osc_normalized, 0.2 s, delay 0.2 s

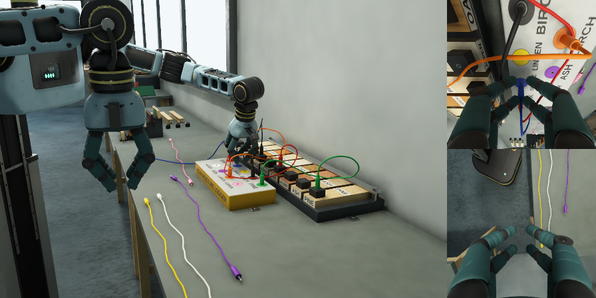R 441 -365 228, -4 8 -100, 91 42 0, 14, tips 19 -15 131, 19 15 131, -19 15 131, -19 -15 131. L 539 242 86, -16 28 -95, -86 -50 0, 14, tips 19 15 131, 19 -15 131, -19 -10 131, -19 8 130. Base. Camera 692 -868 419, -17 95 -27, 98 18 -2

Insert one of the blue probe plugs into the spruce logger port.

[0.000, 0.000, 0.000, 0.000, 0.000, 0.000, 0.75, 0.000, 0.000, 0.000, 0.000, 0.000, 0.000, 0.000, 0.000, 0.000, 0.000, 0.000, 0.000, -0.003, -0.001, -0.039, 0.000, 0.000, 0.000, 0.76, 0.000, 0.000, 0.000, 0.000, 0.000, 0.000, 0.000, 0.000, 0.000, 0.000, 0.000, 0.000, 0.000, 0.000, 0.000]
